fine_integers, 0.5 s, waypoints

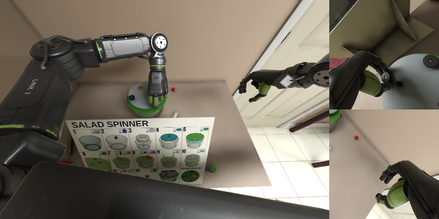R 453 -268 197, 0 0 -100, 90 45 -1, 33, tips 15 23 124, 24 71 125, 7 70 125, -10 40 66, -21 39 60. L 412 100 140, 1 -1 -100, 99 12 1, 18, tips 15 -30 124, 24 -63 125, 6 -64 124, -10 -42 56, -22 -42 51. Base. Head 9 56. Camera 93 9 562, 55 8 -83, 15 -99 0
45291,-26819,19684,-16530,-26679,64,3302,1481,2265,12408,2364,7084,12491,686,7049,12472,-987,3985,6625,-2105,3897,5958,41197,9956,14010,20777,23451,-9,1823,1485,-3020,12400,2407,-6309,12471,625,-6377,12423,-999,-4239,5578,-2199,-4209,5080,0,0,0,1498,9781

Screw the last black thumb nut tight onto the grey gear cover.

45318,-26772,19693,-16525,-26681,66,3314,1455,2225,12408,2361,7089,12489,683,7055,12469,-993,3985,6610,-2082,3887,5964,41203,10028,13931,20778,23478,81,2781,1467,-2501,12395,2420,-6775,12482,633,-6865,12435,-1006,-4295,5573,-2147,-4167,5111,6,1,-3,1502,9780
